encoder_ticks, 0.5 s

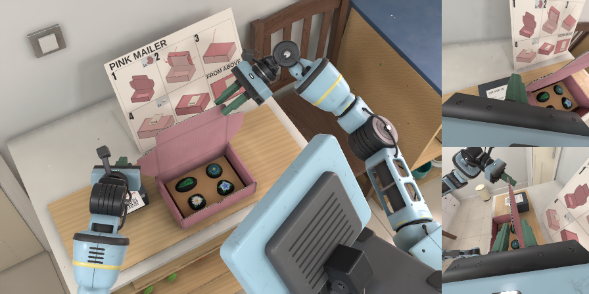R joints 127 25 -63 49 -54 80 -56, 684 -106 265, 7 87 -49, 100 -9 0, 25. L joints 117 40 -62 85 -104 60 8, 720 180 201, 66 -47 -59, -57 -82 0, 0. Torso joints 307. Base. Camera 41 391 1355, 42 -33 -85, -58 -82 3
3494,2329,1326,2608,1430,2960,1409,25,3379,2502,1348,3016,860,2729,2139,0,307,0,0,2048

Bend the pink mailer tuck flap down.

3474,2318,1320,2640,1418,2917,1426,23,3379,2502,1348,3017,859,2729,2139,0,307,0,0,2048
